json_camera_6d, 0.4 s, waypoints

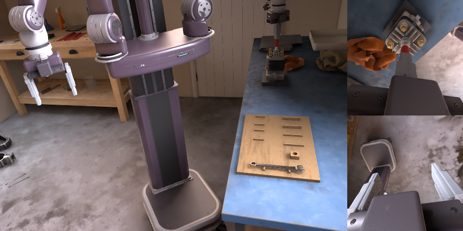R -352 -61 854, 13 85 52, -92 30 -25, 94. L 518 -398 1428, 14 84 52, -97 23 -12, 0. Base. Camera 706, -13 -85 -51
{"right": {"position": [-0.352, -0.061, 0.854], "rotation": [0.370, 0.441, -0.818, -0.920, 0.298, -0.255], "gripper": 0.094}, "left": {"position": [0.518, -0.398, 1.428], "rotation": [0.219, 0.483, -0.848, -0.966, 0.230, -0.118], "gripper": 0.000}, "base": [0.000, 0.000, 0.000]}

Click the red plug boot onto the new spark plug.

{"right": {"position": [-0.350, -0.063, 0.854], "rotation": [0.369, 0.441, -0.818, -0.920, 0.295, -0.257], "gripper": 0.094}, "left": {"position": [0.520, -0.389, 1.433], "rotation": [0.219, 0.482, -0.849, -0.967, 0.226, -0.121], "gripper": 0.000}, "base": [0.000, 0.000, 0.000]}
